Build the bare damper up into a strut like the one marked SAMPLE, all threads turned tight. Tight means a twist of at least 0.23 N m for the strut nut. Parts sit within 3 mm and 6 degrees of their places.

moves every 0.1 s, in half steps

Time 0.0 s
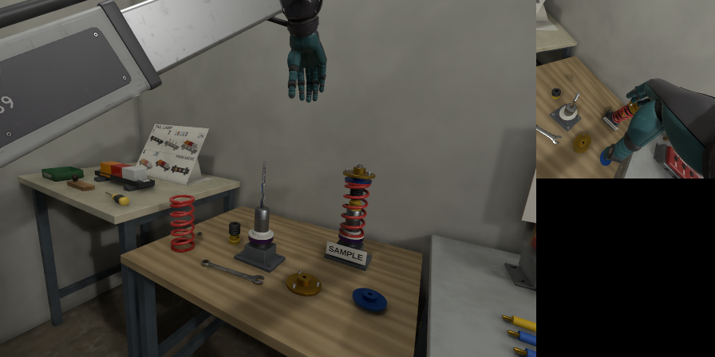C513 R518481414500600500538500593093t515490622i521603619m504605623r487605619l472601598e494445373

R501500502
hold
Ri501500500r500493502l500498501
Ri502500500m501500500r500464501l501481507
Rm502500500r501441485l504457503
Ri502500500m502500500r503438464l509439482
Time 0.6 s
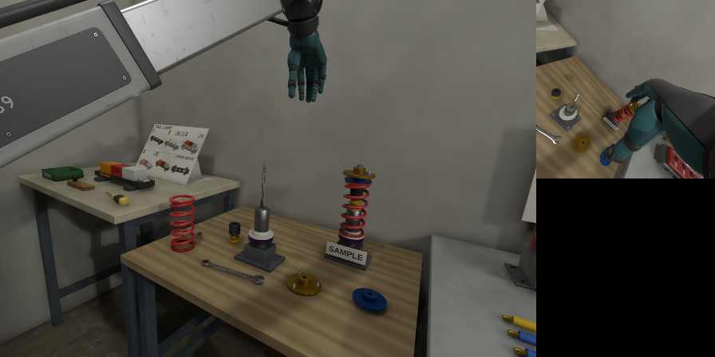C513 R518481414501600500538499593093t515490622i523603619m505605623r487572621l473583605e494445373

Rr505460461l509450468
Rr503483471
Rl503492483
Rr500498494
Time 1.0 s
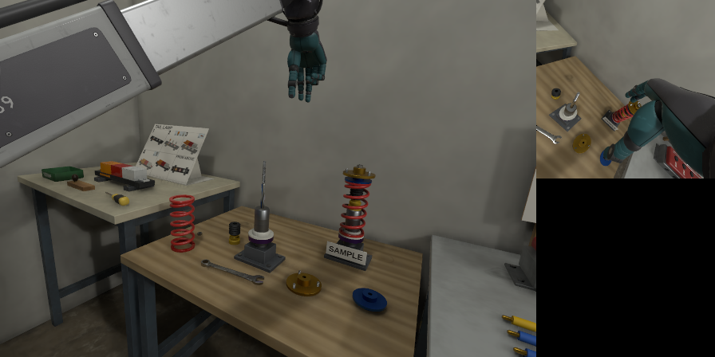C513 R518481414501600500538499593093t515490622i524603619m506605623r491532582l481534575e494445373

R498490504501502502500t500504500i500497501m500496500l501499497
R496472508502506503500t500507500i500494502m500493500
R487470523504510502500t500510500i500491503m500490500r500500499l501500499
R474484541505514504500t500511500i500492502m500489500
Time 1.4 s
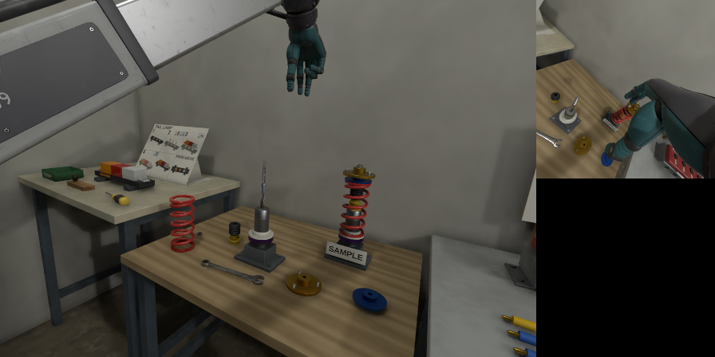C513 R517478415499600502541499591090t515495622i524599620m506600623r491531579l481532571e493441375

R463512556506518506500t500505500i500496501m500495500
R457542562509522506500t500505500i500496501m500495500
R456564565512526507500i500496501
R456576565513528508500t500507500i499492501m500496500r500500498l501500499
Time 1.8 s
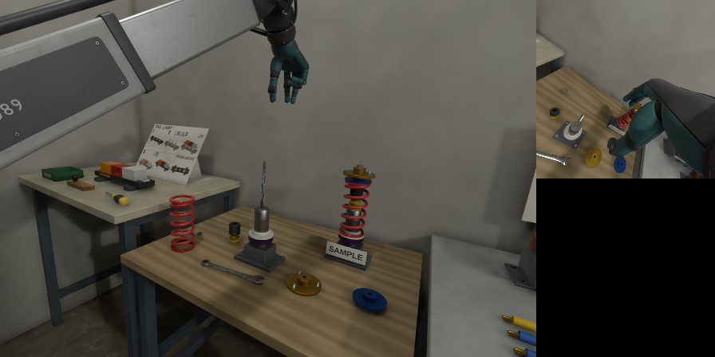C513 R507484428495599509556496583073t515504622i524592622m506591623r491531578l481532571e483449384

R457578562512530511500t500499500i500499500m500499500r500500499l501500500
R458580559512532511500t500504500i500498500m500497500
R458582559514532510500t500498500i500503500m500501500
R459582561514532510500i500501500
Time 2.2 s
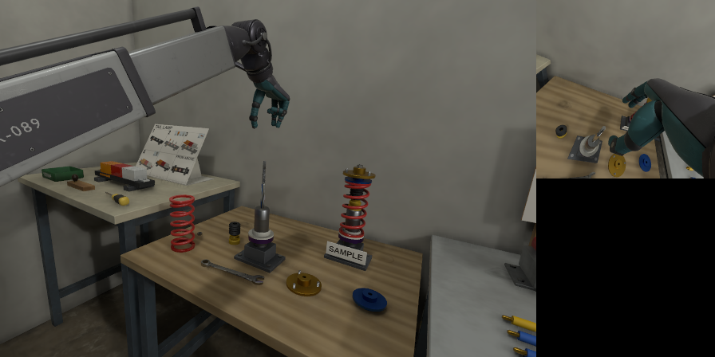C513 R499499440491598518572494569067t515506622i524589623m506589623r491531578l482532570e471466393

R459582561514532510500t500498500
R459582558514532510500
R458584556514532510500
R460586555514530510500
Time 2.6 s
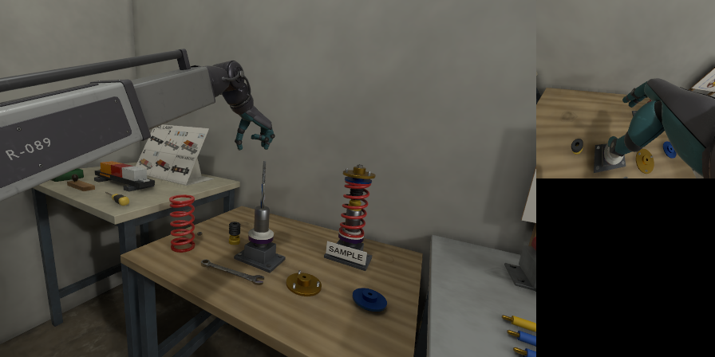C513 R488519455489594532588495547070t515505622i524590623m506590623r491531578l482532571e459483402

R463588553513530508500
R465590549513530508500
R469594544511528509500
R472600538510524508500
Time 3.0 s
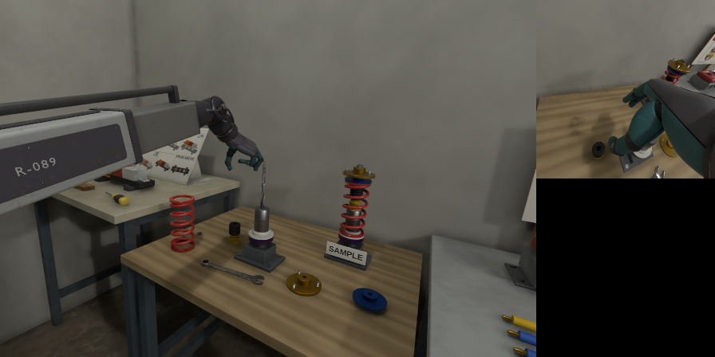C513 R481536465490590542596497529070t515505622i524590623m506590623r491531578l482532571e449500412

R478602531508518504500
R482604527505512504500
R485606522502506503500
R491606515
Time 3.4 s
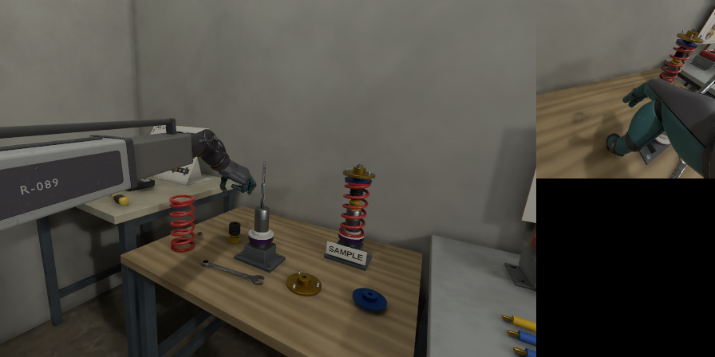C513 R476561472492588547599500517070t515505622i524590623m506590623r491531578l482532571e444520417

R495598511
R498586504
R498568501
R500548500
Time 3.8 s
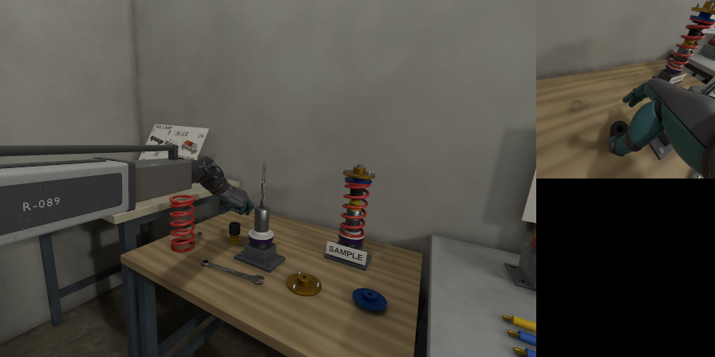C513 R475580473492588547599500517070t515505622i524590623m506590623r491531578l482532571e443536419

R503528501
R502512499
hold
hold
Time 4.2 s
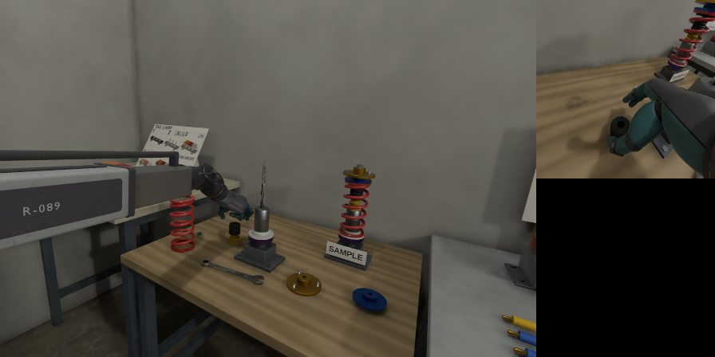C513 R475584473492588547598500517070t515505622i524590623m506590623r491531578l482532571e443539419

hold
hold
R501514502t500503500i500497500m500498500
R500526500t500506500i500494500m500495500
R500532500t500509500i500494500m500491500
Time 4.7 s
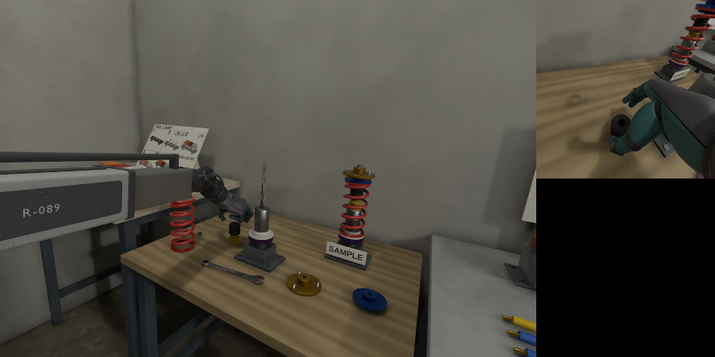C513 R475586473492588547598500517068t515506622i524588623m506590623r491531578l482532571e443541419

R500534500t500504500i500494500m500495500
R502530499i500495500m500495500
R502522499500502500500m500496500
R502512499t500501500
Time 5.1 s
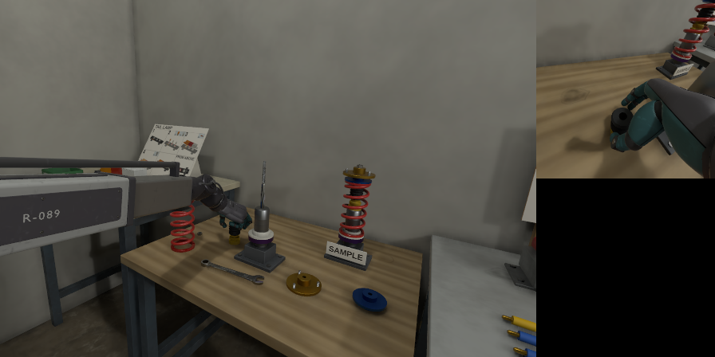C513 R474593473492588547599500517055t515511622i524580623m506582623r491531578l482532571e443547419

R500504500500500500500t500503500
Ri500498500m500498499
Rt500511498i500494500m500494499r500499497l501500498
Rt500502500i500498500m500499500r499500500l501500500
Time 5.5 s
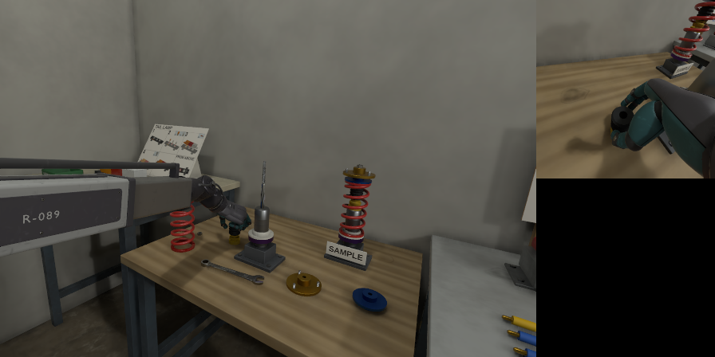C513 R474593473492588547599500517044t515518622i524576623m506577622r491531577l482532570e443547419

Rt500503500i500496500m500496500r500500501
Ri500496500m500496500r500500501
Rt500502500
Rt500503500i500496500m500496500
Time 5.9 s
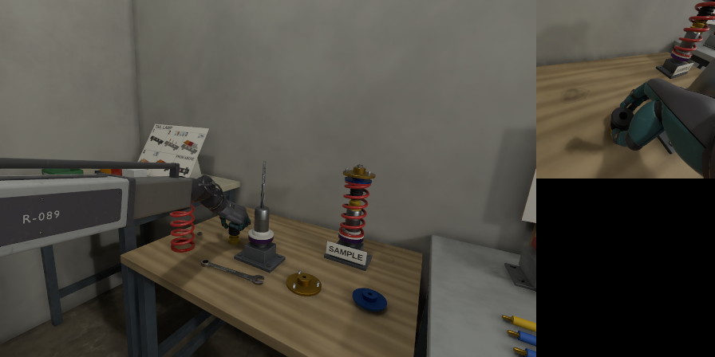C513 R474593473492588547599500517040t515518622i524573623m506573622r491531578l482532570e443547419

Rt500504500i500496500m501496500
Rt500505500i500496500
Rt499500500i500501500m500499500
Rt500509498i499497499m500497499r500500498l500500499
Rt501517496i499492499m499493498r500499496l501499497
R501498502t502522494i499488498m499490497l502499496
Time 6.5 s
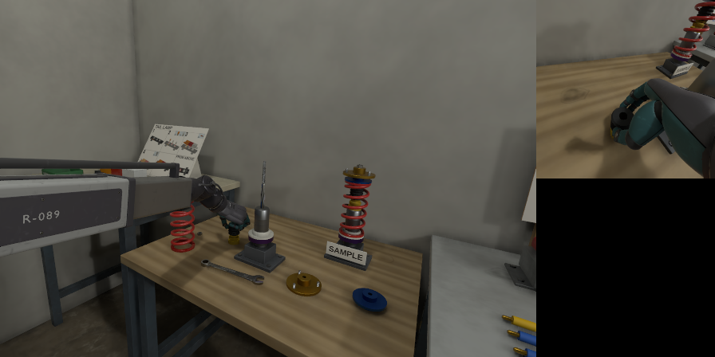C513 R474593473492588547599500517035t515521622i523571623m506571623r491531578l482532570e443547419

R501482502i499489498r500499496l502500496
R502460499t502522494i499488498m500488497r500499496l502500496
R505436497r500499496l501499496
R507416493r500499496l501499496
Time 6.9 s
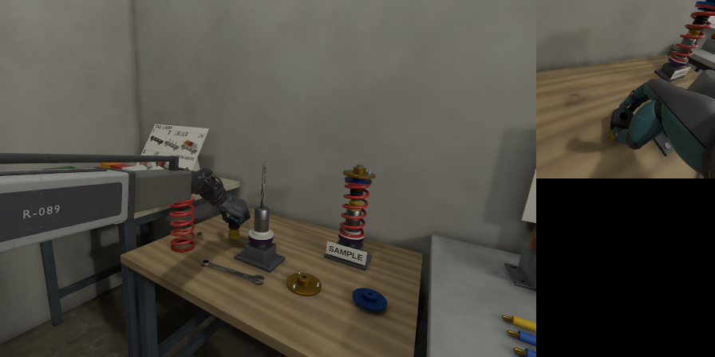C513 R475585473492588547599500517033t515521622i524569623m506569623r492530573l483531564e443540418

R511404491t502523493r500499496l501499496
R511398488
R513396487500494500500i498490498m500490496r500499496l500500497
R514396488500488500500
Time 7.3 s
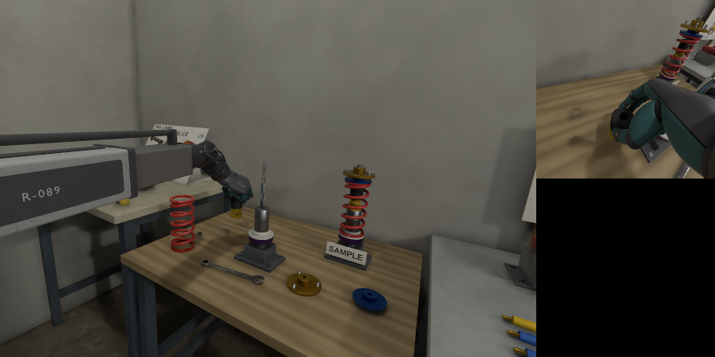C513 R477564470491588547598500518033t515522622i524569623m506569623r492529569l484530559e445522416

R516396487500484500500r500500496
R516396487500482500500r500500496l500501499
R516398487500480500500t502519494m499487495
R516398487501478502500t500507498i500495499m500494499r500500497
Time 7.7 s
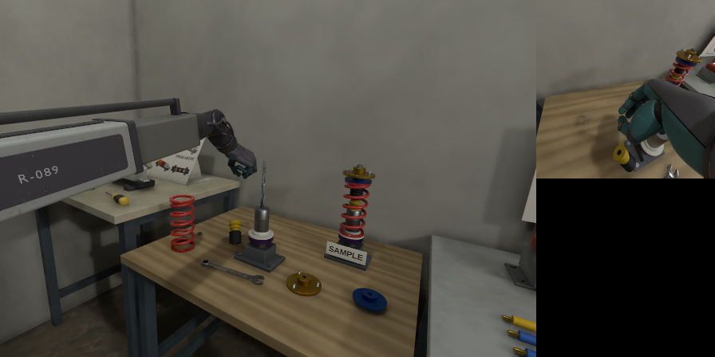C513 R480541467486588545595500531002t517542616i522559621m506560619r492528565l483531557e451503411

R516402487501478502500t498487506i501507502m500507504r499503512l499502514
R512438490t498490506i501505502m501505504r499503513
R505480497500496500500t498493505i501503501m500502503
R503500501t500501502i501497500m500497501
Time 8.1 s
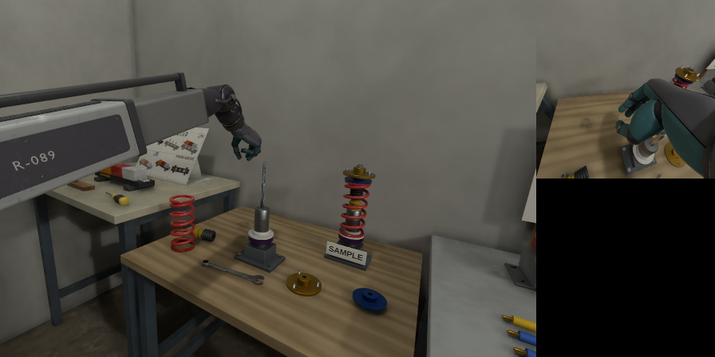C513 R481527465481588544592500540015t515533621i523563623m506563623r491531578l482532569e456491408

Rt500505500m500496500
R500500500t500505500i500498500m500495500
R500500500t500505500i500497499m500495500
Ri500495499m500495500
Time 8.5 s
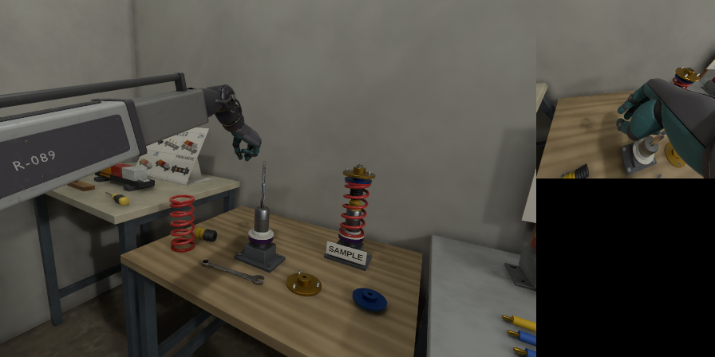C513 R481527465481588544592500540005t515539622i524560622m506557623r491531579l482532570e456491408

Rt500504500i500497499m500495500
Rt500502500i500501500m500497500
R492506506500496500500t500493500i500505501m500507500
R477516513498490501500t500488500i500508501m500512500
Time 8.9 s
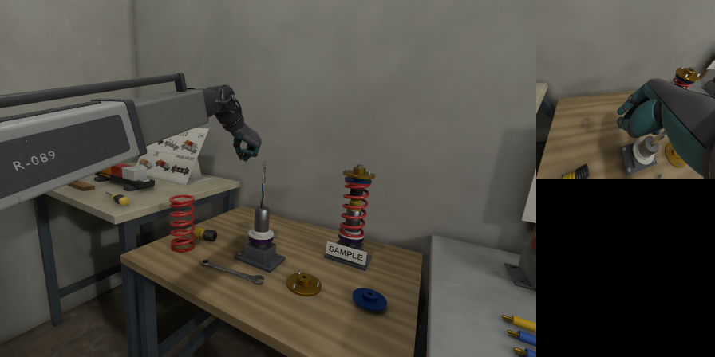C513 R481528465481588544592500540000t515542622i524558622m506553623r491531579l482532570e455492408

R458530520497482502500t500485500i500510501m500515500
R444542527497472502500t500487500i500511500m500513500
R439552531497466502500t500488500i500512500m500512500
R443562530497464502500t500488500i500512500m500511500
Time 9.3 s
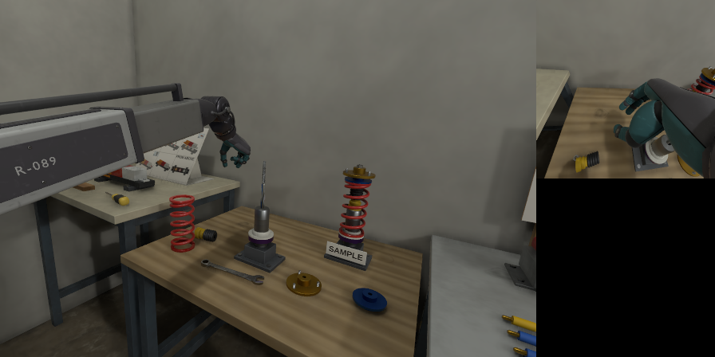C513 R471535470473589538584502554029t515526622i524569623m506570623r491531579l482532570e452498412

R451566527496464505500t500488500i500512500m500511500
R456568524496462505500t500488500i500511500m500511500
R465572520496462505500t500490500i500509500m500509500
R472576516495462503500
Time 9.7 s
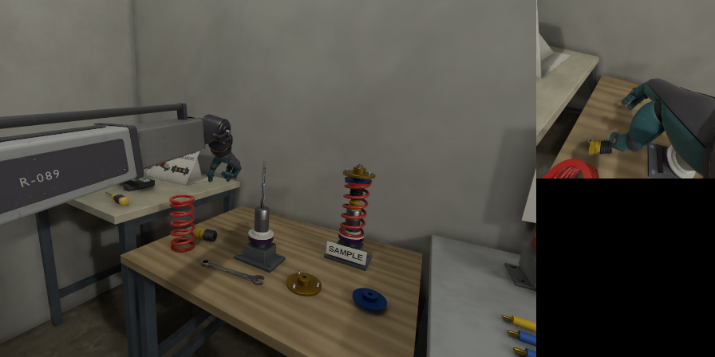C513 R460549475463589526566505575057t515512622i524584623m506583623r491531579l482532570e453510417

R480580513495462503500
R486582512498462504500
R493588507498462504500
R499592503495462503500
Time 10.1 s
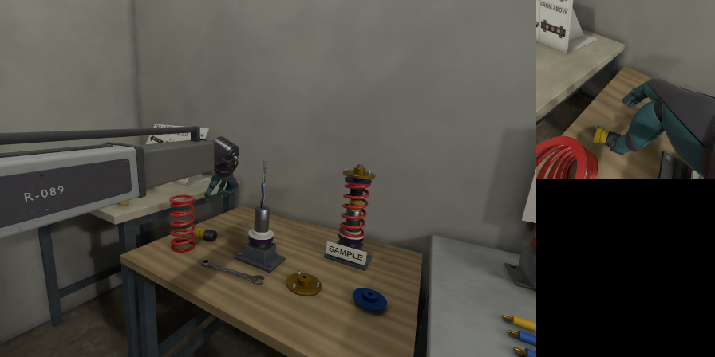C513 R455569477455589510539510591065t515508622i524588623m506587623r491531579l482532570e458524423

R504590502495466503500
R506582501498472504500
R506566501499480503500
R504548499498490501500
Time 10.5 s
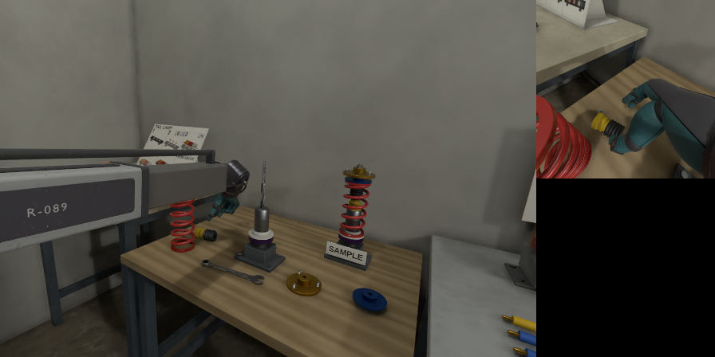C513 R455587477452588498519512597065t515507622i524588623m506587623r491531579l482532570e466539428

R503528501
R502512499500498500500
hold
hold
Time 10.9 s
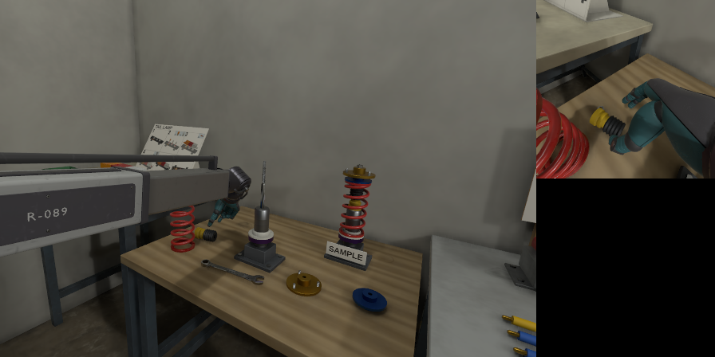C513 R455591477452588497517513598065t515507622i524588623m506587623r491531579l482532570e466542429

hold
hold
R496512498t500502500i500498500m500498500
R492526496t500505500i500495500m500495500
R491534494i500495500
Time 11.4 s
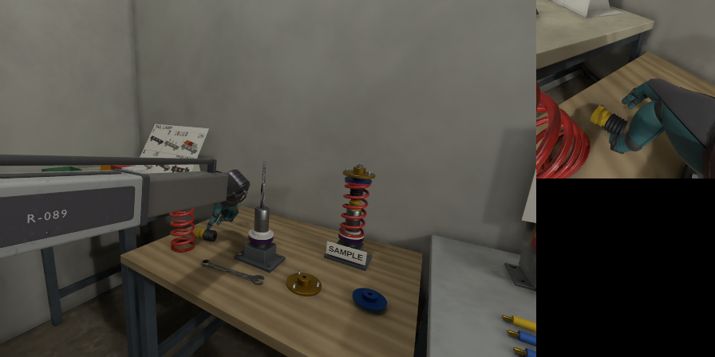C513 R455593477452588497517513598062t515509622i524586623m506586623r491531579l482532570e466544428

R493536493t500504500i500495500m500495500
R497538495
R499536498t500502500
R500532500
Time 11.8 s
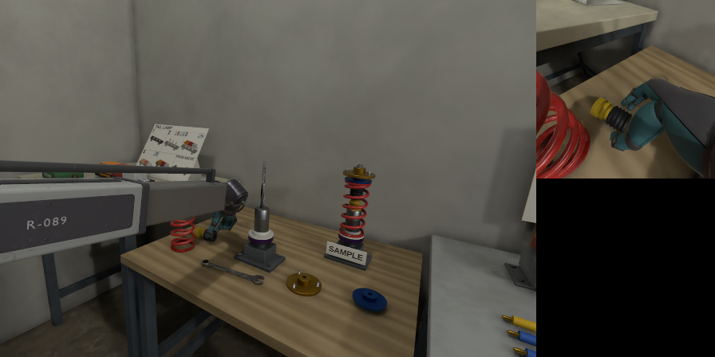C513 R453601476452588497517513598053t515513622i524581623m506581623r491531579l482532570e465551428

R500522500t500502499i500497500m500497499r500500499l501500500
R501512502t500499500i500499500m500500499
Rt500501500i500499500m500499500
Ri500501500m500501500l500500501
Rt500501500
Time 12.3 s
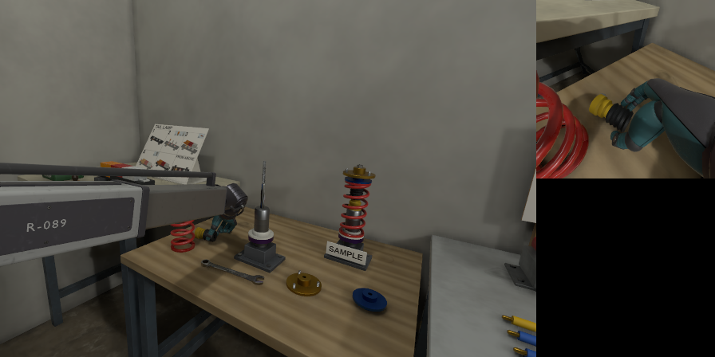C513 R453604476452588497517513598050t515515622i524580623m506580622r491531578l482532570e465554428

Ri500498500m500499500
Rt500504500i500495500m500496500
hold
Rt500504500i500495500m500496500
Ri500495500m500496500
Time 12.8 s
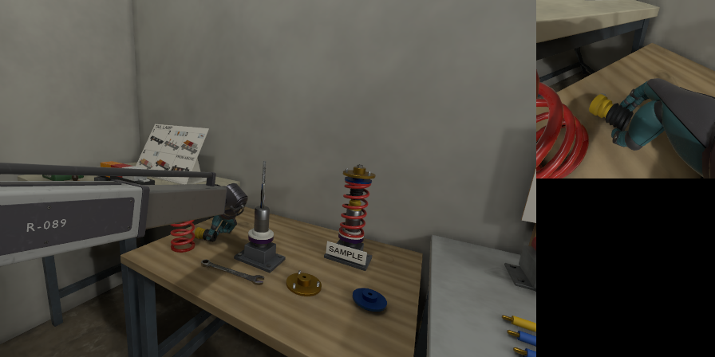C513 R453604476452588497517513598042t516518622i524574623m506576622r491531578l482532570e465554428

Ri500495500m500496500
Rt499502500i500497500m500496500
Rt499499500i499500500m500496501
Rm500496501
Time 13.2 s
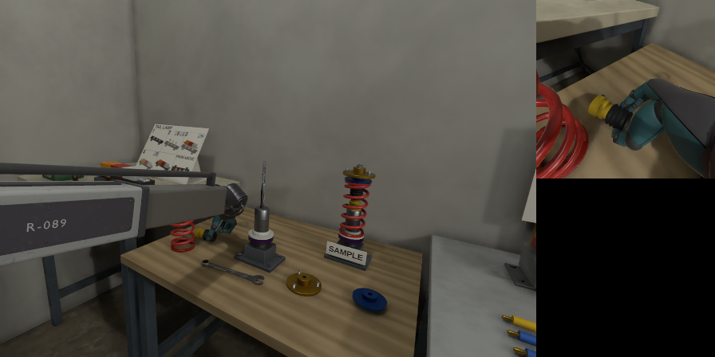C513 R453604476452588497517513598039t515518622i524573623m506571623r491531578l482532570e465554428

R502500499m500496500
Rt500506499i500496500m500498499l501500500
Rt501515497i500492499m500495498r500499496l501500498
Rt502523494i499488498m500492497l502499496
